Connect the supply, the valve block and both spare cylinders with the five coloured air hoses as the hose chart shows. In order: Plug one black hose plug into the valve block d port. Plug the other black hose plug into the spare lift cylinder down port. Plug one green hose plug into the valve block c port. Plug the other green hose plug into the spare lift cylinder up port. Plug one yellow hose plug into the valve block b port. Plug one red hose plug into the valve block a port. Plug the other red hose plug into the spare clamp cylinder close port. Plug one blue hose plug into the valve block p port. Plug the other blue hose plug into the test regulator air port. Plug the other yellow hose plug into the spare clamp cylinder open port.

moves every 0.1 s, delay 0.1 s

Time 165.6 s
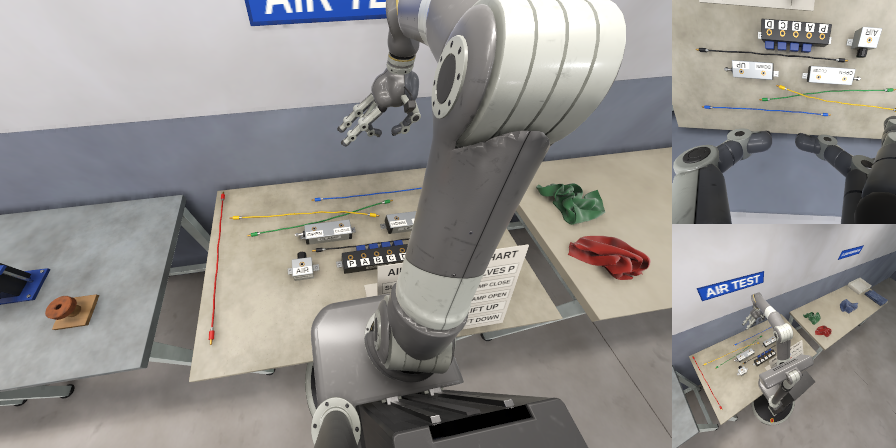C557 R535611401500600500401500484027t500473658i530625657m500524660r470625657e534526303

hold
hold
R505492499 B500500500
R513484496500502500500
R526483492500506500500
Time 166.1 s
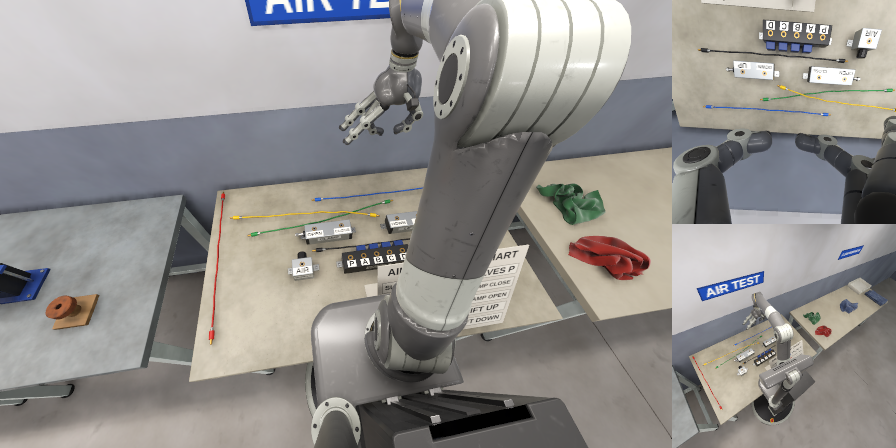C557 R537608400500600500401500485027t500473658i530625657m500524660r470625657e534525302

R537487490500510500500
R544494489500514500500
R547501488500516500500
R547509487499517500500
R546514487499517500500
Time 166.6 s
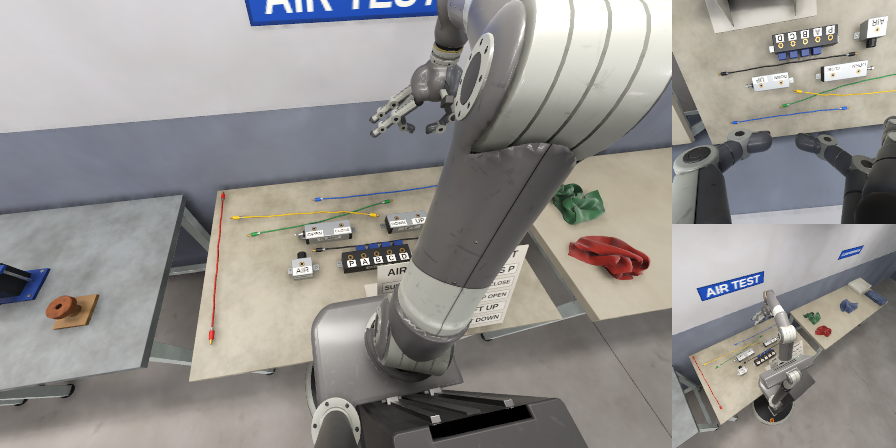C557 R561606394500600500401500511027t500473658i530625657m500524660r470625657e538524298

R545519488500516500500
R544523488500516499500
R541526489500517499500
R539529490500517500500
R537533490500516500500
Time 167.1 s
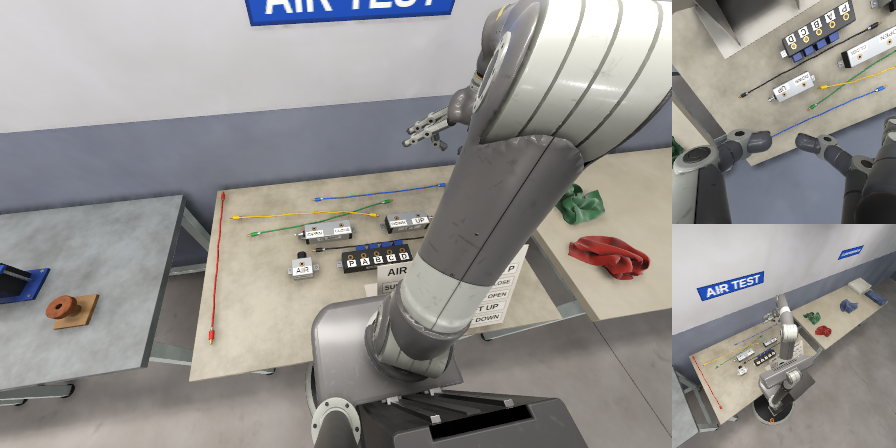C557 R584619387499600500409500542027t500473658i530625657m500524660r470625657e543526301

R535535490500516499500
R532537491501516499500
R530539492501516499500
R528541493500516500500
R526542493500517500500
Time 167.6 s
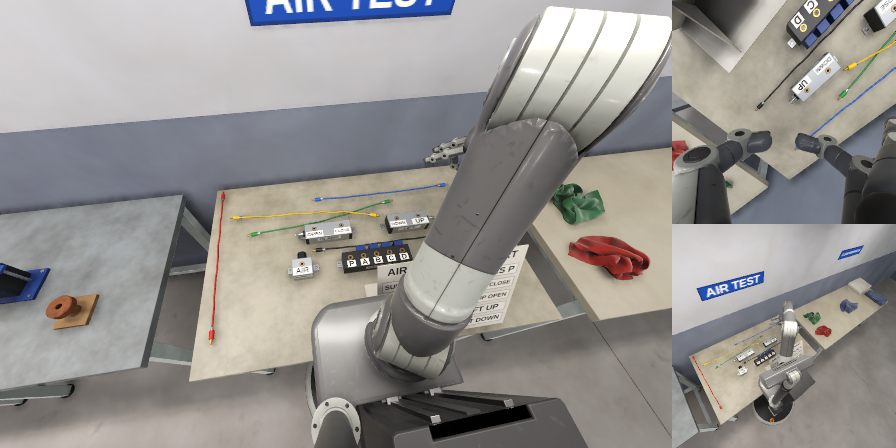C557 R602640383499600499427500568027t500473658i530625657m500524660r470625657e550530310

R523544494501517499500
R521545494501516499500
R518546495501516499500
R517547495501516499500
R515548496501516500500
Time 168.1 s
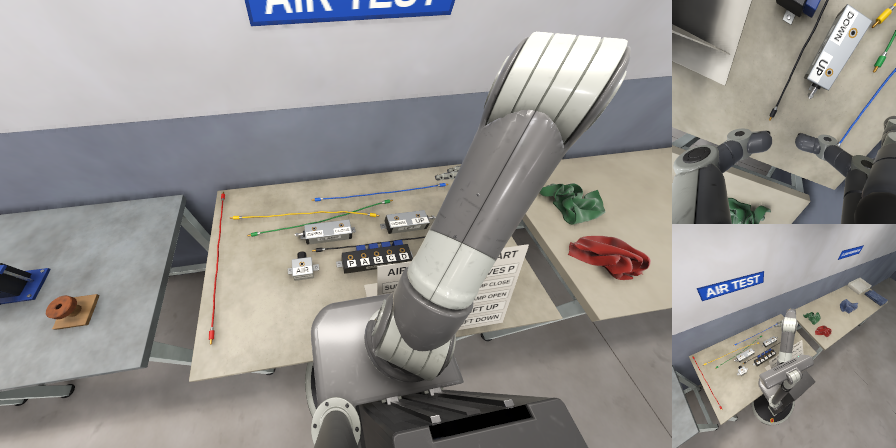C557 R613666379500600499452500588027t500473658i530625657m500524660r470625657e558539321

R512548497501516500500
R510549498500516499500
R508548498500516499500
R505542499501513499500
R504535499501509499500
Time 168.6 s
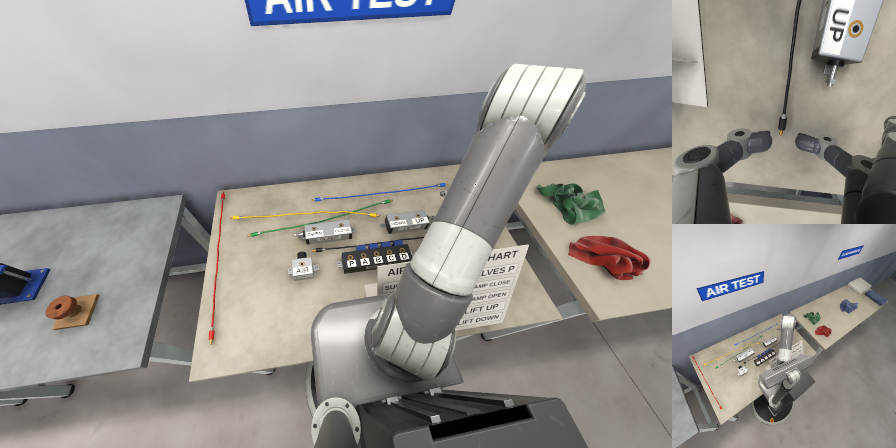C557 R619692378500600499481501598027t500473658i530625657m500524660r470625657e566552333

R501525499501505500500
R500516500501502500500
R500508501
hold
R499501501
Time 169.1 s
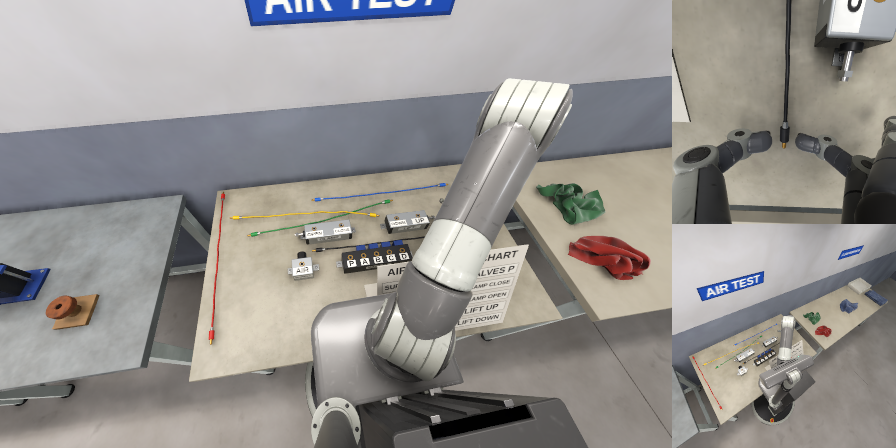C557 R620700378500600500485500599027t500473658i530625657m500524660r470625657e569557336

hold
R500500500
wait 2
R499505500
R498511500
R497516501
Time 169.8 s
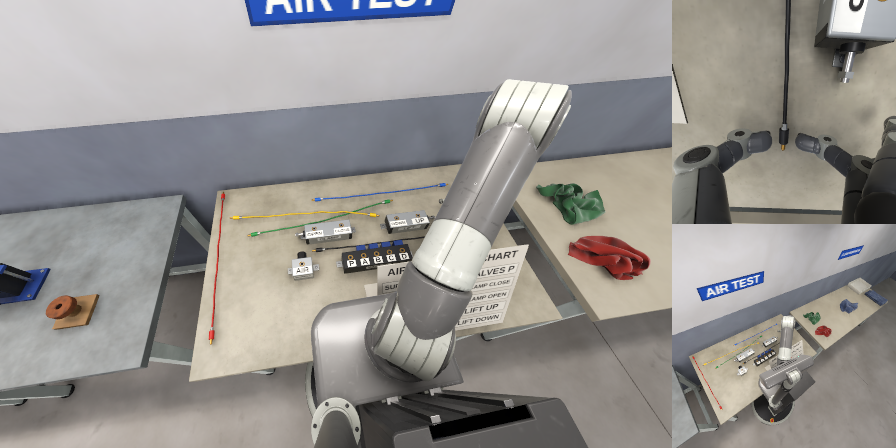C557 R619702378500600500485500599027t500473658i530625657m500524660r470625657e570558337

R497518502500499499500
R498517501
R499513500501500500500
R500509499e501506504
R500506499e499504504
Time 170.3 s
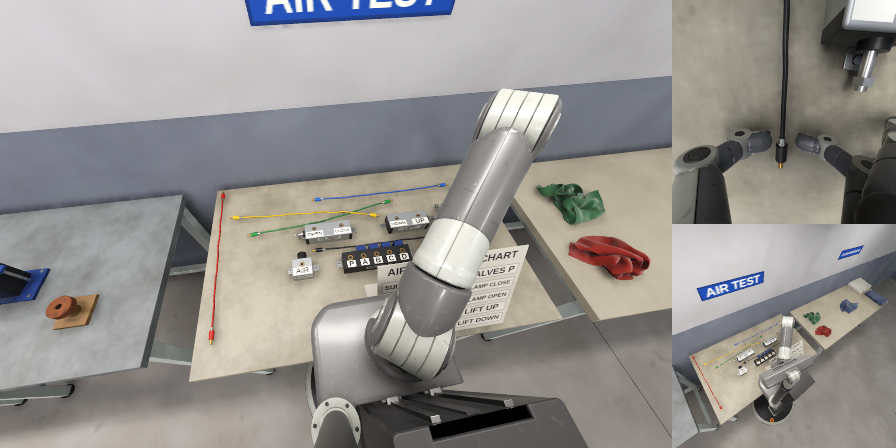C557 R618710378500600500485500599027t500473658i530625657m500524660r470625657e571563340

Re500502501
hold
hold
hold
Rt500504500m500495500
hold
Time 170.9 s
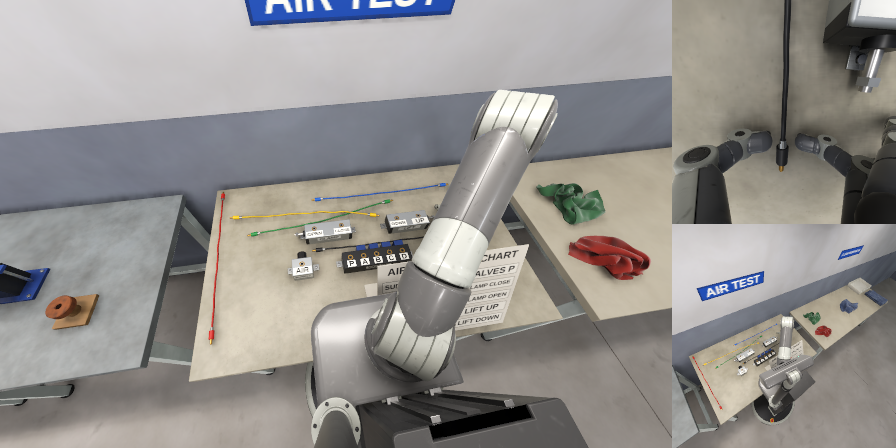C557 R618710378500600500485500599026t500474658i530625657m500523660r470625657e571563341

hold
Rt500503500m500495500
Rt500503500
Rm500496501
Rt500503501m500496501
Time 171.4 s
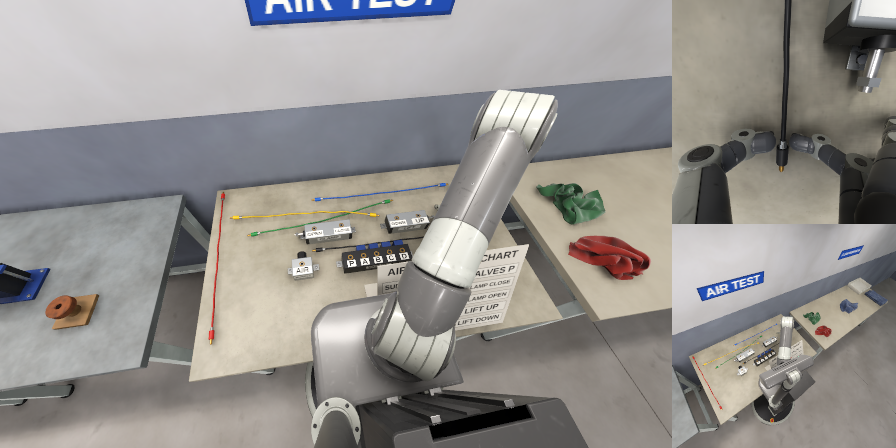C557 R618711378500600500485500599014t500479657i530625657m500516660r470625657e571563341

Rt500504501m500496501
Rt500504500m500495500
R500502500t500504500m500495500
Rt500504500m500495500
Rt500501500m500497499
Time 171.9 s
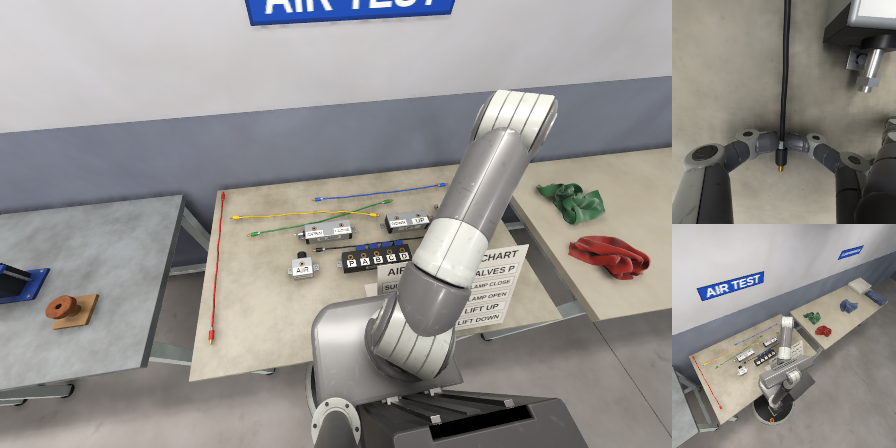C557 R618710378500600500485500599004t500483658i530625657m500510660r470625657e571563341

Rt500506497i500495505m500489494r500495505
Rt500511494i500493506m500482489r500493506
Rt500513493i500493506m500480487r500493506
Ri500492506r500492506
R500500499i500492506m500481488r500492506
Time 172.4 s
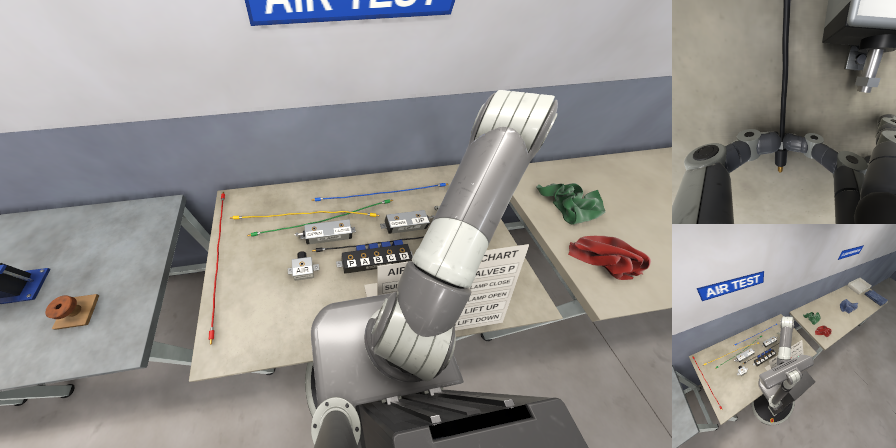C557 R618711378500600501485499599001t500484657i530619661m500509659r470619662e571563340

R500497499
R500495499t500512493i500492506m500480488r500492506
R500492499i500492505r500492505
R500488500t500510495i500492505m500484491r500492505
R500483500t500506497i500492505m500490495r500492505
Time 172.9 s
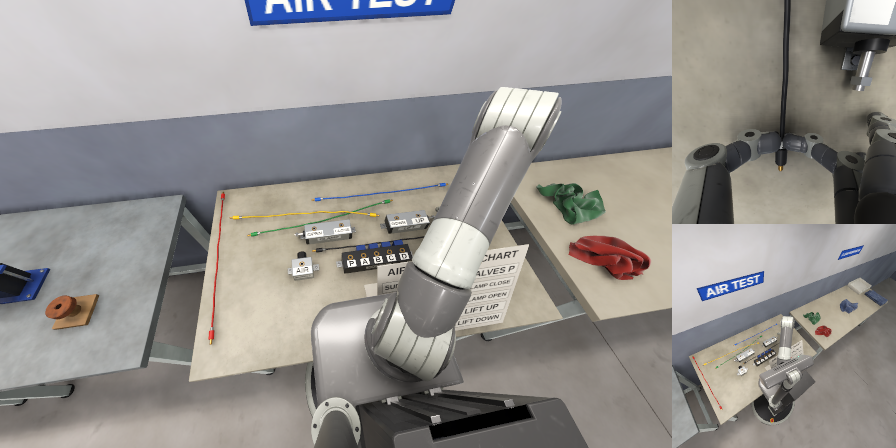C557 R618707378500600501485499599001t500484658i530608669m500509660r470608669e570560339

R500481500i500492505r500492505
R500481500i500492505r500492505
R499486500i500494503
R500492500
R500497500r500499500
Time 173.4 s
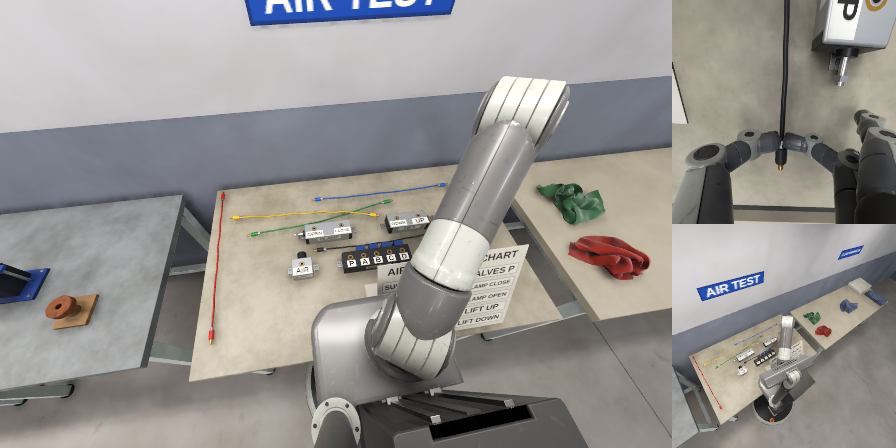C557 R618699378500600501485499599002t500484658i530598675m500509660r470599675e567555336

Ri500498501r500501499
hold
Ri500497501r500498500
hold
R498498500
R495495501r500498501
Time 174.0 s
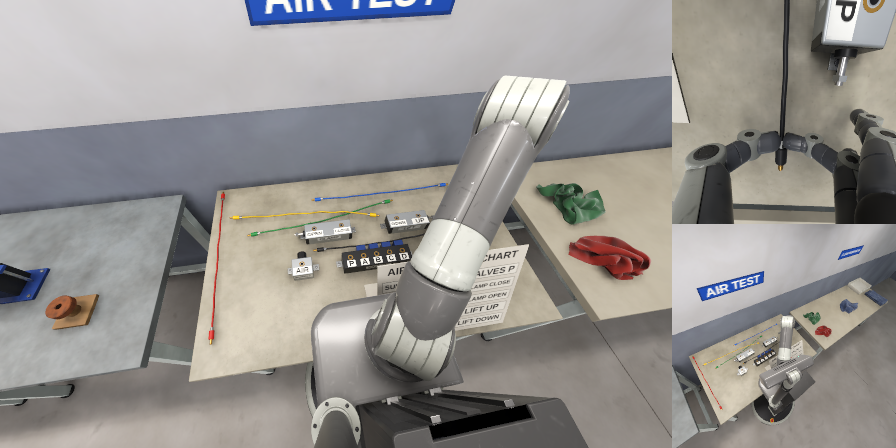C557 R618698378500600500485500599002t500484658i530594676m500509660r470596675e567555336

R489490502
R482485503
R473484502500499500500
R464485499499498500500
R457488496499496500500
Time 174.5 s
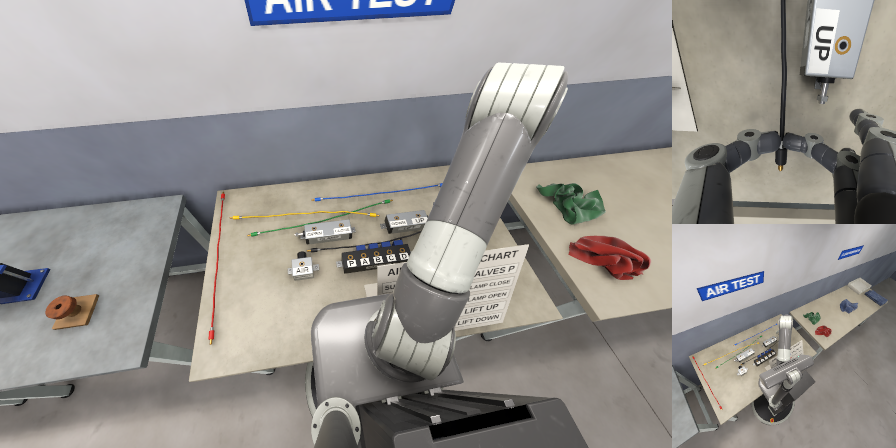C557 R606691379500600500483500599002t500484658i530595676m500509660r470595676e558548333

R451492493500495500500t500507496m500489493
R447495490500495500500m500490494
R446496489499494500500
R449493490499494501500
R454486489499495503500
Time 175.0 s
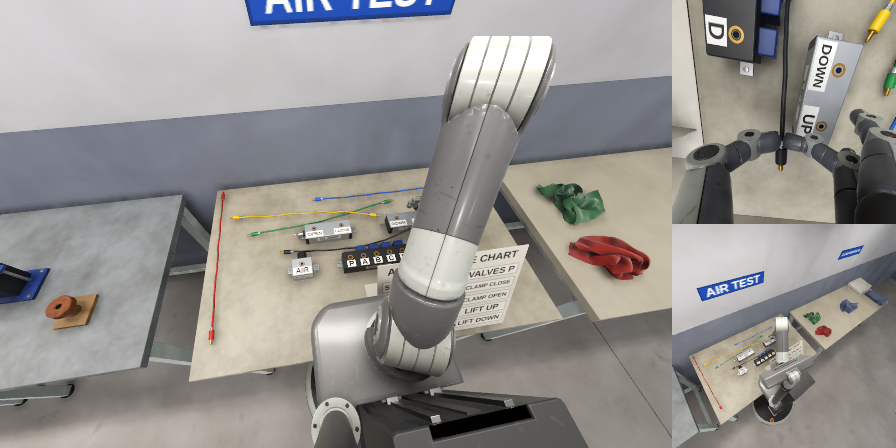C557 R578687374501600500473500596002t500484658i530595676m500509660r470595676e544538326

R465481489498495507500t500508496m500488493
R479479489495494512500t500509495m500486491
R490481490494493516500t500511494m500484490
R494484491493493518500t500512493m500482488
R495487490492493518500t500513492m500480487
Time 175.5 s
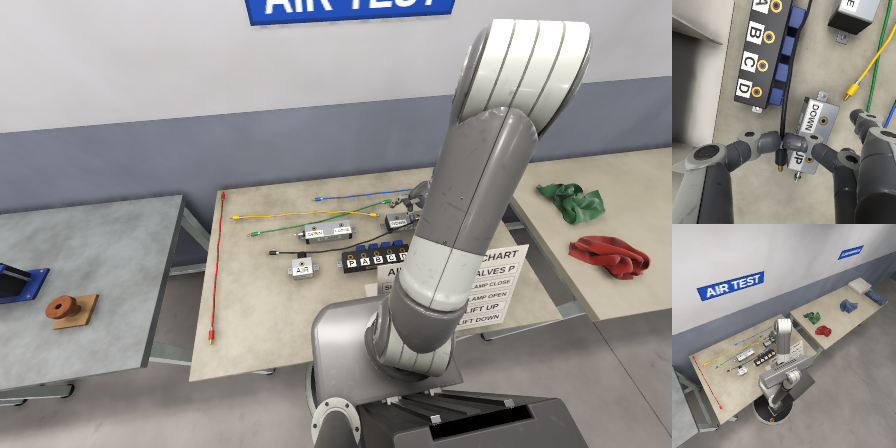C557 R565677368480598492462500592001t500484658i530595676m500509660r470595676e547534318

R494489488492493517500t500513492m500479486
R493490487492493517500
R494491486491492517500e516512514
R494493486491492516500
R493496486490493516500
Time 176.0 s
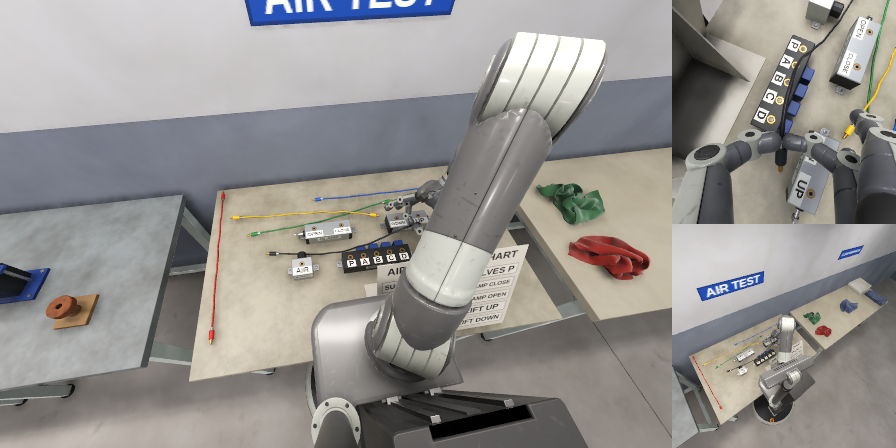C557 R561672360455585473448500586000t500485658i530595676m500508660r470595676e556539323

R492498485489493516500
R492500484489493516500
R492504485489493515500
R492508485489493514500
R493512487488493514500
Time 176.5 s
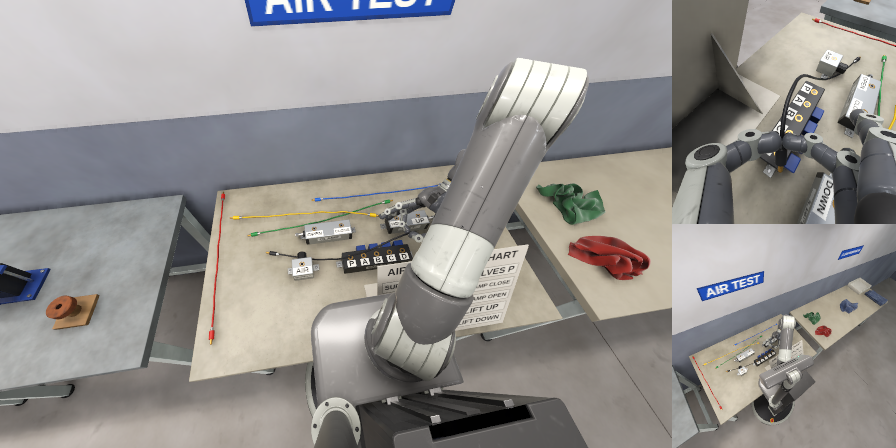C557 R556672351439563451437500578000t500485658i530595676m500508660r470595676e565551333

R494516490488493514500
R496519493489493512500
R497520496490494510500
R498519497493496507500t500512493i500499500m500482488r500499500
R499516499497498504500t500509495i500498501m500487492r500498501
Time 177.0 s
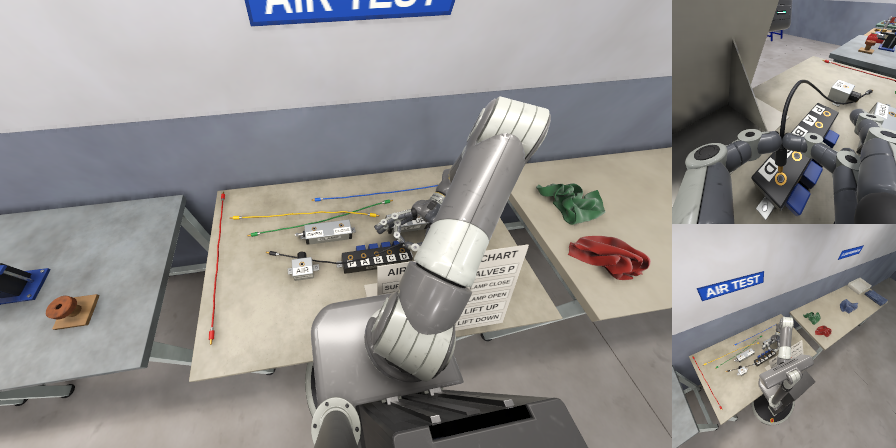C557 R554681347436539434428500570000t500485658i530594676m500508660r470594676e574572345

R500511499t500506497m500490495
R500506499
Ri500501500r500501500
R501501500t500507496
hold
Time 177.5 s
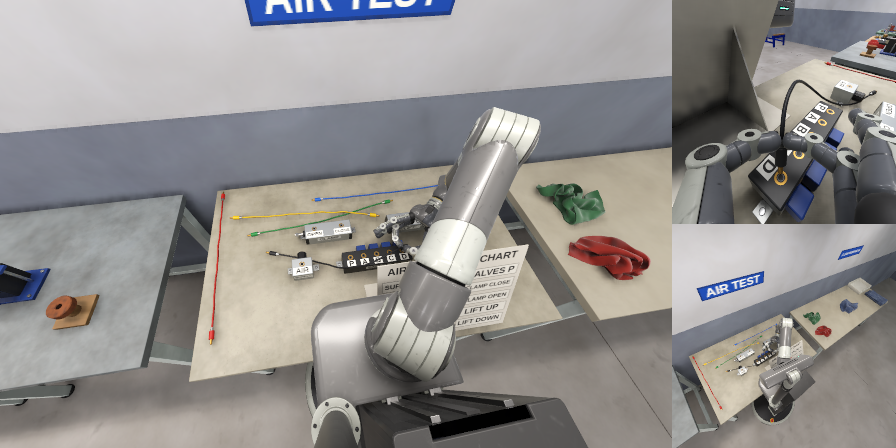C557 R554685347435538434428499570001t500484658i530594677m500509661r470594677e575575346

R500500500
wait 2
R498505500499500500500
R497509500
R498509500
R500506501
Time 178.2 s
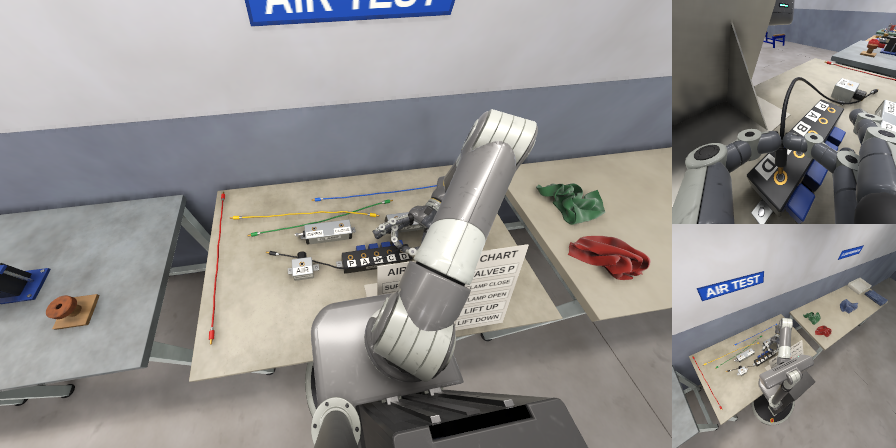C557 R553687347435537433428500569001t500484658i530594677m500509661r470594677e575577347

R501504501
R502503501
R502502501
R502501502
R502501502
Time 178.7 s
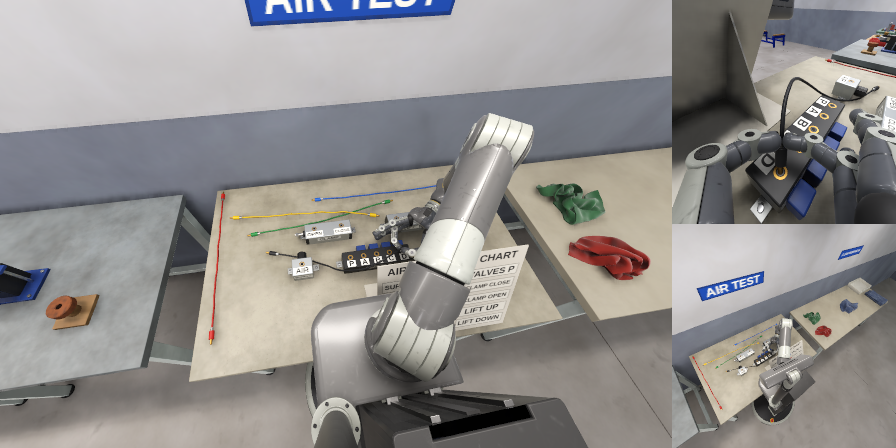C557 R554689348435537433428500570001t500484658i530594677m500509661r470594677e576579348

R503501503t500508495i500500499m500487492
R505500504t500510495m500485491
R506500506t500511494m500483490
R507500507t500512493m500482488
R508501507t500513492m500480487
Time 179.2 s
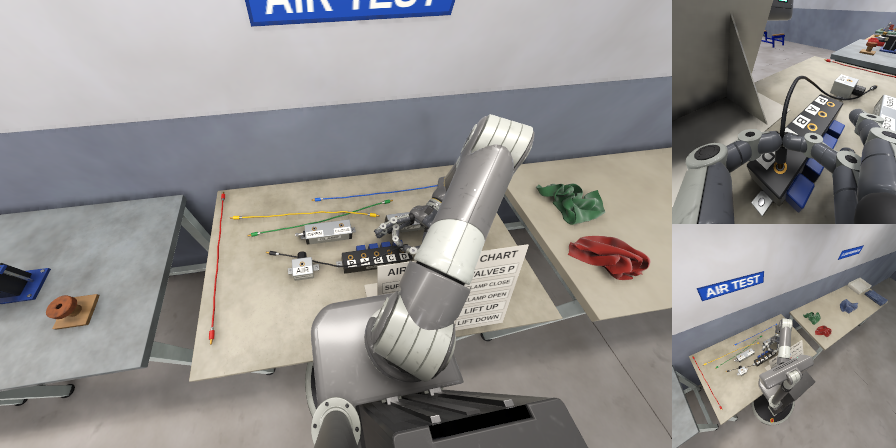C557 R555688350435537433428500570000t500485658i530594676m500508660r470594677e577580348

R509502507t500510494i500503499m500484490r500502499
R508503506i500505498r500505497
R506503505t500511494i500505498
Ri500504498m500482488r500504498
hold
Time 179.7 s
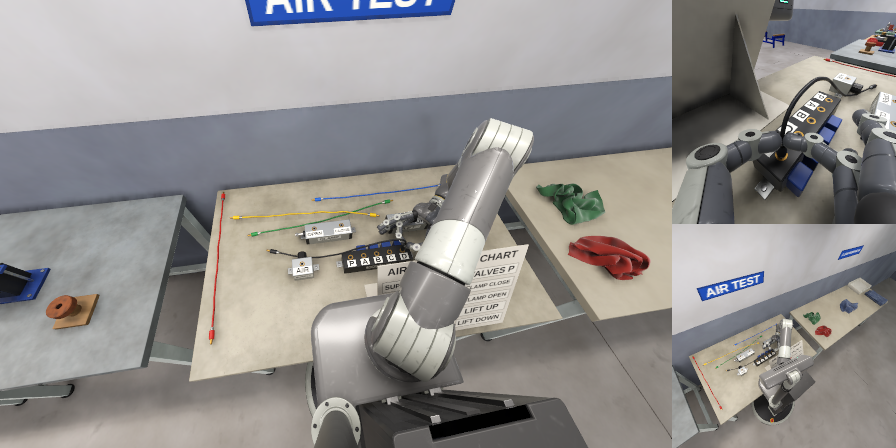C557 R558689352435537433428500570001t500485659i530599674m500509661r470598674e578582348

Rt500513492i500501500m500480487
hold
Ri500498501m500479486r500498501
Rt500514491i500497501m500478485
R500501500i500498501
R499502499t500515491m500477484
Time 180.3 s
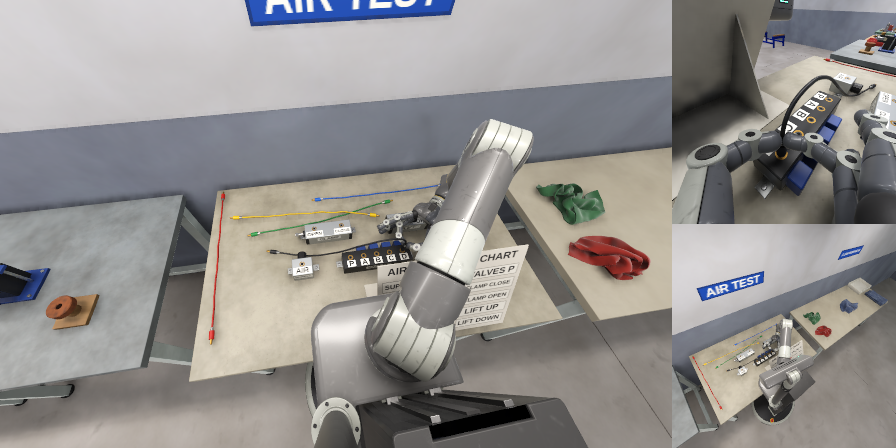C557 R558689352435537433428500570001t500485659i530598675m500509661r470599674e578582348

R499504499i500501500m500476483
R500506500t500516490
R502507502m500475482
R503507502
R502508501t500517489i500498501m500474481r500499501
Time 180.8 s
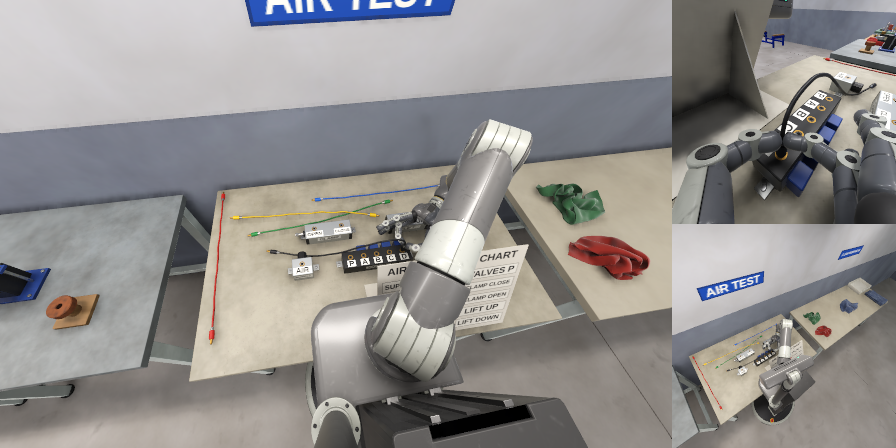C557 R558690353435537433428500570001t500485659i530599675m500509661r470598675e578583349

R501507501
R501508501i500497501m500473480r500497501
R501510501
hold
R501511501
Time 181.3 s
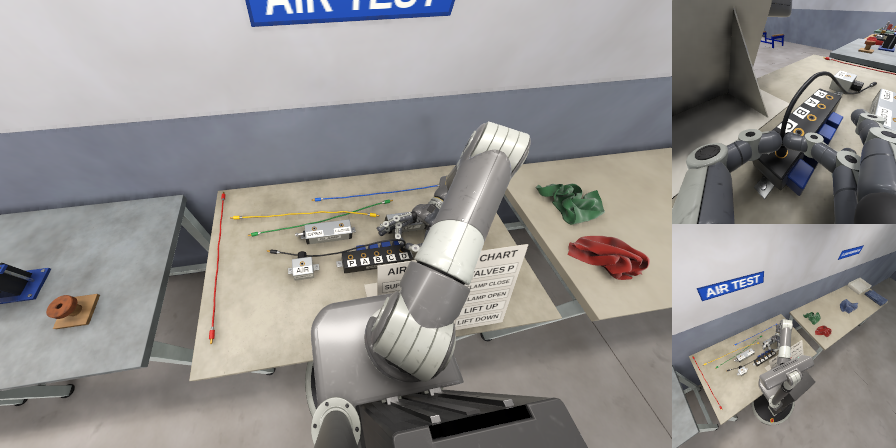C557 R558691353435537434429501570001t500485659i530596676m500509661r470595676e578584350

Rt500518489i500499500r500499500
R501511501501499500500
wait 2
R502506501
R502501501
R501499501
R501498501e497498501
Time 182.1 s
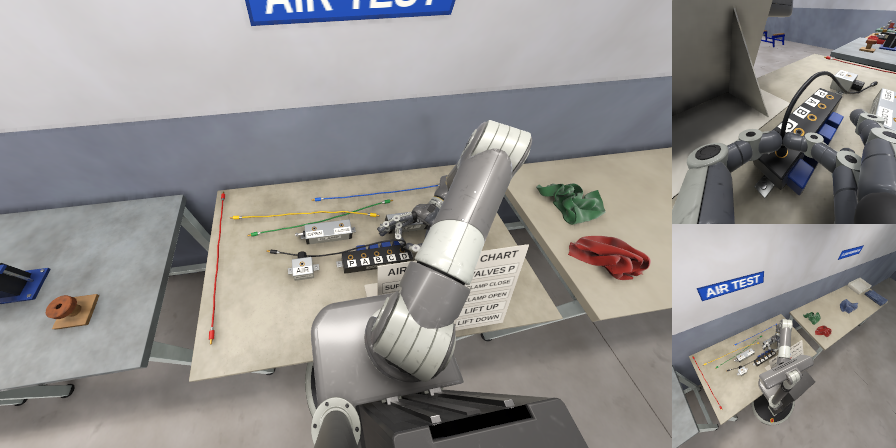C557 R558690352435537433428501570001t500485659i530595676m500509662r470594676e578583348

R501497501
Rt500518488m500472479
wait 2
R501499501t500515489i500503499m500475481r500503499
Rt500505494i500514493m500490490r500513494
Rt500493499i500518490m500508497r500522488
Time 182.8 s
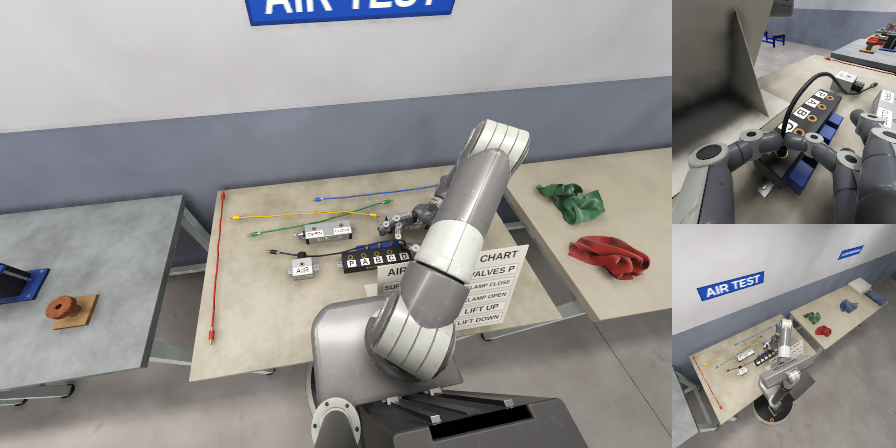C557 R558690352435537433428500570000t500486659i530596675m500509662r470596676e577583349

Rt500488499i500522486m500515498r500521487
Rt500487500i500519487m500516500r500516489
R500500501t500491500i500512491m500511501r500511491
R502498503t500497500i500506495m500504501r500507494
R505495505
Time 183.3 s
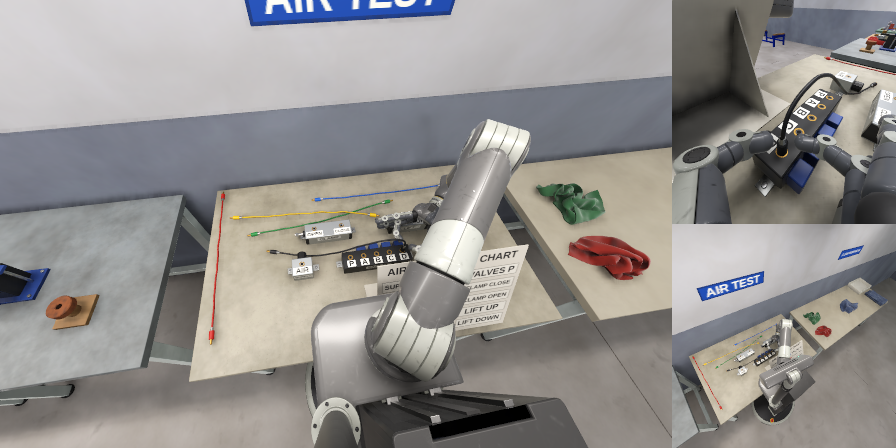C557 R559690353435537433428500570028t500473658i530623658m500525660r470622659e577583349

R510490510m500499500r500504496
R515484515
R516476518
R512471518500499500500
R492472512502495498500
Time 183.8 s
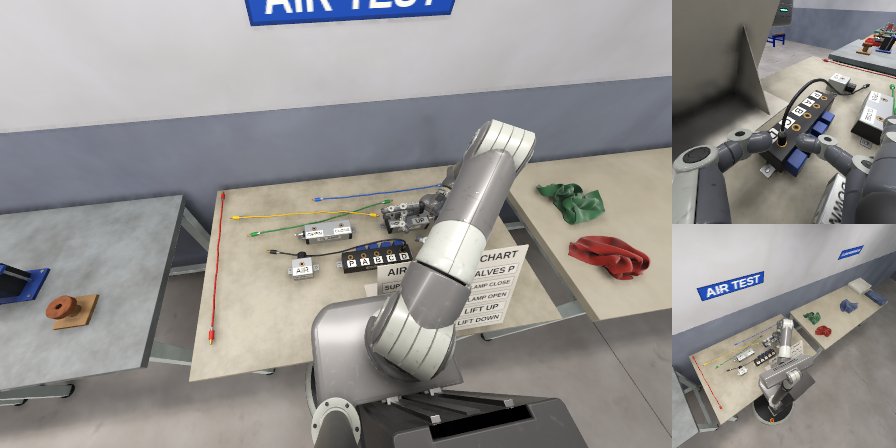C557 R565680360436538433428500570027t500474658i530624657m500524660r470622659e579581347

R470476505503491497500
R461482500505487496500
R463488499506485495500
R465492499507484495500
R465494499508484496500e462476498
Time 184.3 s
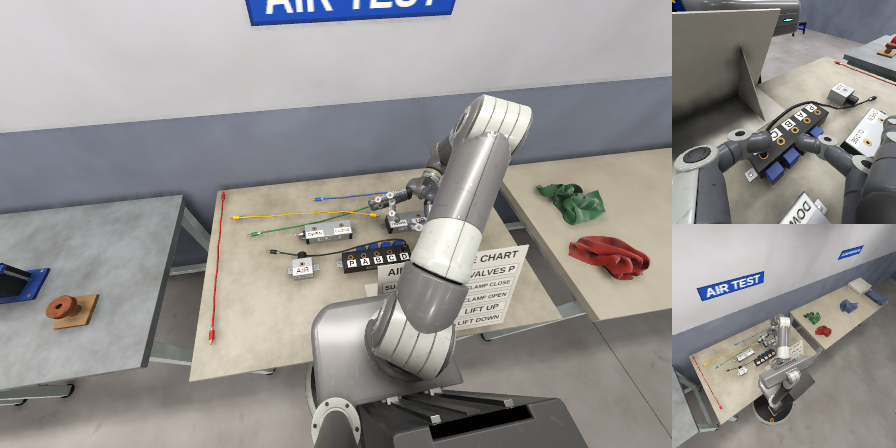C557 R550671362454548425415500553027t500474658i530624657m500524660r470622659e562565346

R465494499508483496500e463477496
R465495498508484496500
R465496498509484498500
R465497498509484498500
R465497498509484498500
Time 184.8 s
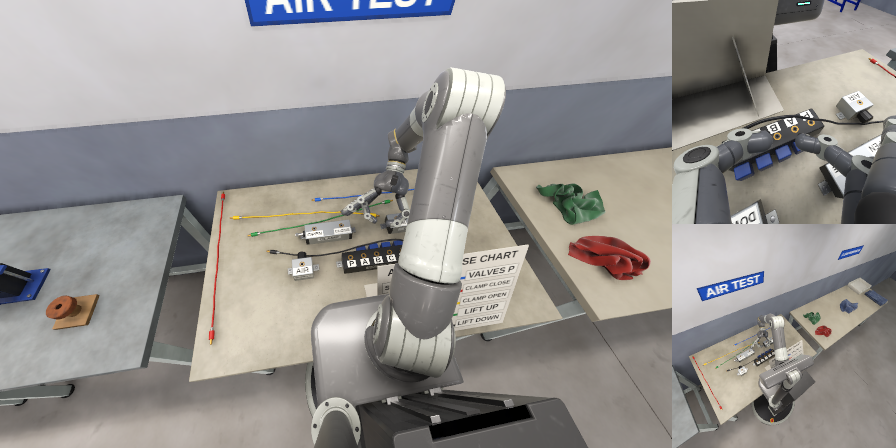C557 R532668361481562424403500524027t500474658i530624657m500524660r470622659e544554343

R465498497509484499500
R465499497509484500500
R465499497509484500500
R465500497509484500500
R465501497509484501500
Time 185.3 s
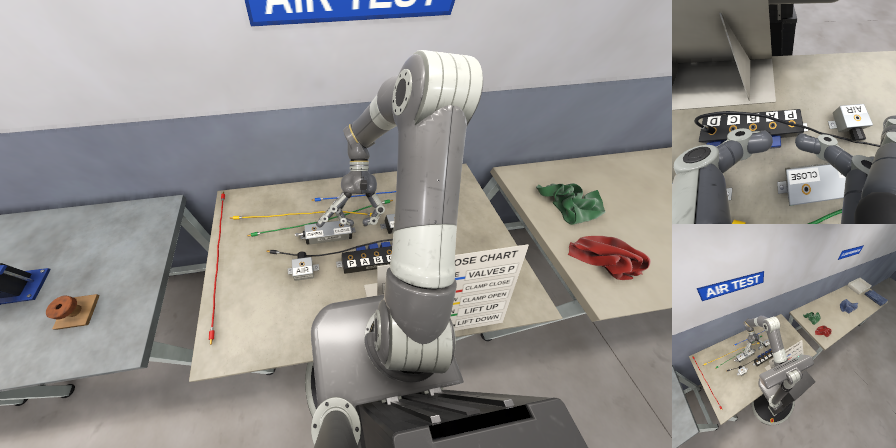C557 R513668359505575434400500493027t500474658i530624657m500524660r470622659e530547337

R466502497509485502500
R466502498509485503500
R466502497509484503500
R466503496509484503500
R466504496508484504500
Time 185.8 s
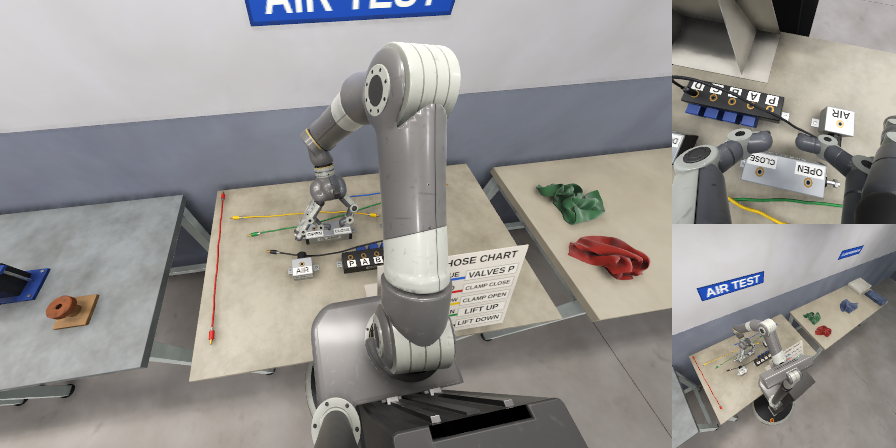C557 R494670358520585451407500463027t500474658i530624657m500524660r470622659e520543332

R467505496508484505500
R467506497508484505500
R468507497508484505500
R468508497507484506500
R468508497507484507500
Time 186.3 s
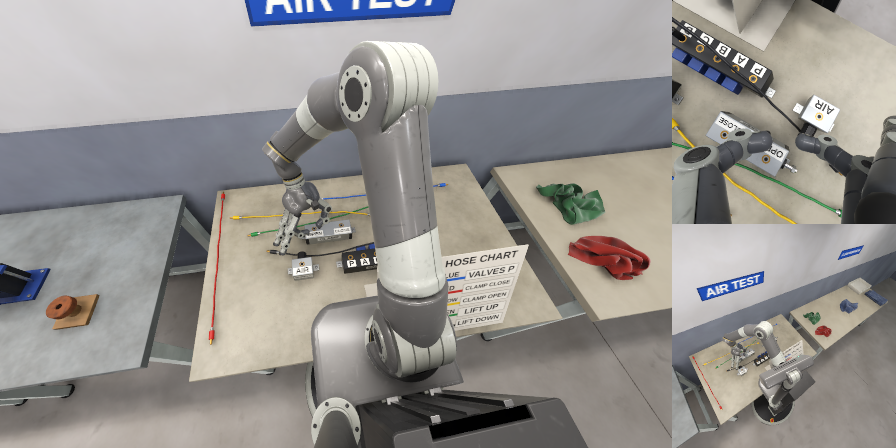C557 R476673357524592471423501437027t500474658i530624657m500524660r470622659e512542328

R469510497507484507500
R469511496506484507500
R470513497506484508500
R472514497505484508500
R473516497505485509500
